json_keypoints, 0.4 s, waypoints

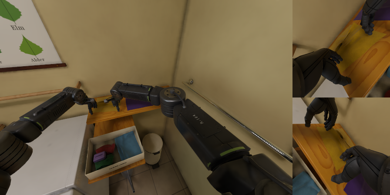R 688 -11 298, -6 -2 -100, 96 26 -6, 56, tips 13 5 104, 17 73 105, 3 74 105, -11 74 102, -23 76 91. L 720 138 297, -7 2 -100, -96 26 7, 55, tips 13 -6 105, 18 -74 106, 3 -73 105, -10 -74 102, -23 -76 91. Base. Head -20 35. Camera 138 -29 751, 76 -28 -58, -34 -94 0
{"right": {"points": [695.8, -8.6, 417.9, 652.0, -20.5, 300.6, 724.8, -0.8, 295.7], "thumb": [12.7, 5.3, 104.5], "index": [17.3, 73.3, 105.4], "middle": [3.3, 73.6, 105.2], "ring": [-10.6, 74.5, 102.4], "little": [-23.0, 75.5, 91.2]}, "left": {"points": [728.4, 135.9, 416.3, 683.7, 147.9, 299.4, 756.1, 128.3, 293.9], "thumb": [12.9, -5.8, 105.0], "index": [17.6, -73.7, 105.6], "middle": [3.3, -73.3, 105.5], "ring": [-10.3, -74.4, 102.0], "little": [-23.2, -75.8, 91.5]}, "base": [0.0, 0.0, 0.000], "head": [-0.350, 0.619]}

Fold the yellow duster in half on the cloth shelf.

{"right": {"points": [696.1, -9.2, 392.9, 652.1, -21.2, 275.6, 725.1, -1.4, 270.7], "thumb": [12.5, 4.9, 104.4], "index": [17.4, 73.3, 105.9], "middle": [3.4, 73.4, 105.2], "ring": [-10.6, 75.2, 102.4], "little": [-23.1, 76.4, 91.3]}, "left": {"points": [728.7, 136.1, 391.8, 684.0, 148.1, 274.8, 756.7, 128.5, 269.3], "thumb": [13.0, -5.5, 105.0], "index": [17.6, -73.9, 105.6], "middle": [3.3, -72.9, 105.4], "ring": [-10.4, -75.1, 102.0], "little": [-23.3, -76.3, 91.4]}, "base": [0.0, -0.1, 0.000]}
